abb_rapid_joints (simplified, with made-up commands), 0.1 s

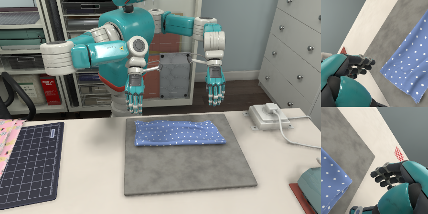R joints 129 67 -110 137 67 -105 113, 322 -226 120, 3 -4 -100, 65 -76 5, 44, tips 10 4 82, 14 58 83, 3 58 82, -8 58 80, -18 57 72. L joints 102 12 -82 70 83 -62 10, 451 -53 120, 1 -1 -100, -65 76 -1, 63, tips 10 8 81, 14 -69 82, 3 -70 82, -8 -70 80, -18 -68 68. Torso joints 215. Camera 751 -650 551, -52 62 -59, 77 64 1
T_ROB_R: MoveAbsJ [129.2,66.9,-110.0,136.9,67.1,-104.7,113.1], v10, fine, tool0;
T_ROB_R: g_MoveTo 44.1;
T_ROB_R: Set_thumb [10.0,3.9,82.2];
T_ROB_R: Set_index [13.6,57.7,82.7];
T_ROB_R: Set_middle [2.5,58.0,82.3];
T_ROB_R: Set_ring [-8.2,58.1,80.2];
T_ROB_R: Set_little [-17.6,57.5,72.4];
T_ROB_L: MoveAbsJ [101.8,12.2,-81.6,70.4,83.1,-61.7,9.9], v10, fine, tool0;
T_ROB_L: g_MoveTo 63.4;
T_ROB_L: Set_thumb [9.5,7.8,80.9];
T_ROB_L: Set_index [14.1,-69.2,81.8];
T_ROB_L: Set_middle [2.8,-69.7,82.4];
T_ROB_L: Set_ring [-8.1,-70.3,80.4];
T_ROB_L: Set_little [-18.2,-67.9,68.0];
Set_torso [214.7];

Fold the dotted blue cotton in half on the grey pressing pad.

Stop;
